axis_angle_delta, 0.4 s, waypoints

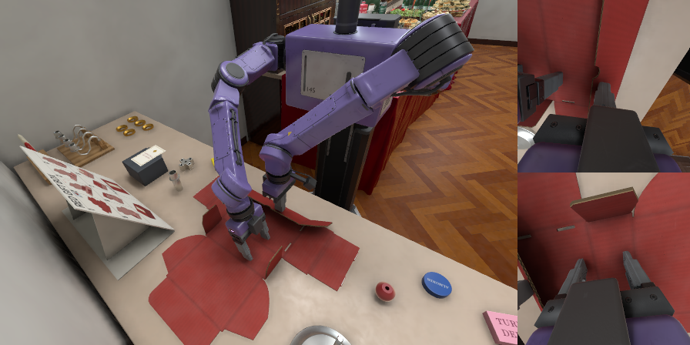R 590 44 798, 0 24 -97, 100 0 0, 69. L 459 35 831, 0 0 -100, -100 0 0, 0. Base. Camera 835 313 1393, -55 -51 -67, -62 78 -9

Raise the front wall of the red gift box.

right position: -0.1 0.0 -1.0; rotation: -0.47 0.72 -0.50 0.4; gripper: 7.0
left position: -6.5 0.0 2.2; rotation: -0.38 0.79 -0.48 0.2
base: 0.0 0.0 0.0
